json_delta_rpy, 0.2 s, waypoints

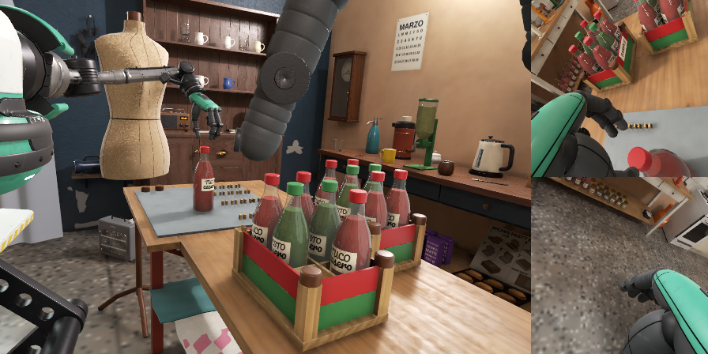R 354 -423 359, 0 1 -100, 94 -35 -1, 96, tips 15 -12 123, 21 106 124, 4 106 125, -13 107 122, -28 104 102. L 425 584 261, 2 -4 -100, -65 76 -4, 44, tips 15 -18 124, 24 -76 125, 6 -76 126, -10 -40 66, -22 -39 60. Base. Camera 262 -520 368, 31 93 -21, 95 -31 6

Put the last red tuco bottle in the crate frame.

{"right": {"position": {"x": 0.2, "y": -1.0, "z": 0.5}, "rotation": {"roll": 0.0, "pitch": -0.6, "yaw": 0.0}, "thumb": {"thumb_x": 0.0, "thumb_y": 0.1, "thumb_z": 0.0}, "index": {"index_x": 0.0, "index_y": -0.1, "index_z": 0.0}, "middle": {"middle_x": 0.0, "middle_y": -0.1, "middle_z": 0.0}, "ring": {"ring_x": 0.0, "ring_y": -0.1, "ring_z": 0.0}}, "left": {"position": {"x": -0.4, "y": 2.9, "z": -12.9}, "rotation": {"roll": 0.5, "pitch": 0.0, "yaw": -0.3}, "grip": 0.45, "thumb": {"thumb_x": 0.1, "thumb_y": -0.2, "thumb_z": 0.0}, "index": {"index_x": 0.0, "index_y": -0.1, "index_z": 0.0}, "middle": {"middle_x": 0.0, "middle_y": -0.1, "middle_z": 0.0}, "ring": {"ring_x": -0.1, "ring_y": -0.2, "ring_z": -0.7}, "little": {"little_x": 0.4, "little_y": -0.3, "little_z": -0.8}}}
